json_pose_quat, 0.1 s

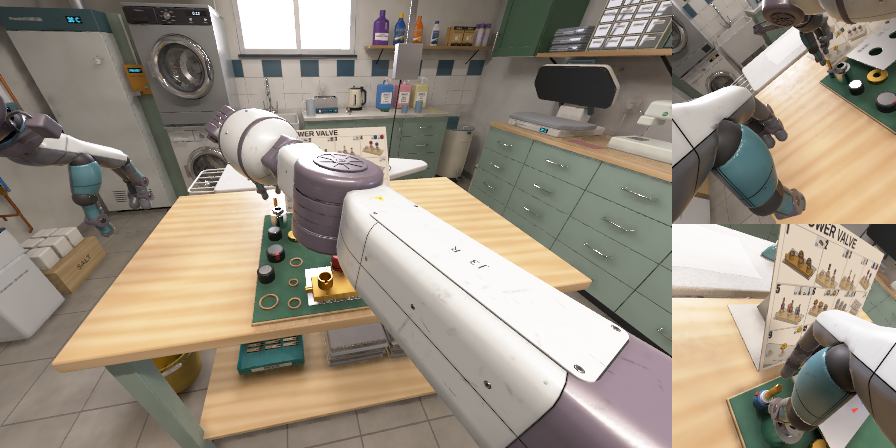R 1022 65 118, 0 0 -100, 65 -76 0, 17, tips 21 32 153, 23 84 155, 9 54 93. L 722 318 236, 1 0 -100, -98 18 -1, 75, tips 21 -11 154, 30 -105 155, 6 -106 154. Base. Head -10 33. Camera 238 -15 482, 83 -14 -55, -17 -99 0
{"right": {"position": [1.022, 0.065, 0.118], "rotation": [0.001, -0.939, -0.344, -0.002], "gripper": 0.017, "thumb": [0.021, 0.032, 0.153], "index": [0.023, 0.084, 0.155], "middle": [0.009, 0.054, 0.093]}, "left": {"position": [0.722, 0.318, 0.236], "rotation": [0.001, -0.642, 0.767, -0.004], "gripper": 0.075, "thumb": [0.021, -0.011, 0.154], "index": [0.030, -0.105, 0.155], "middle": [0.006, -0.106, 0.154]}, "base": [0.000, 0.000, 0.000], "head": [-0.173, 0.577]}

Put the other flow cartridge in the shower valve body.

{"right": {"position": [1.024, 0.060, 0.099], "rotation": [-0.024, -0.939, -0.342, -0.012], "index": [0.022, 0.084, 0.155]}, "left": {"position": [0.721, 0.318, 0.236], "thumb": [0.022, -0.010, 0.154], "index": [0.030, -0.106, 0.155]}, "head": [-0.173, 0.579]}
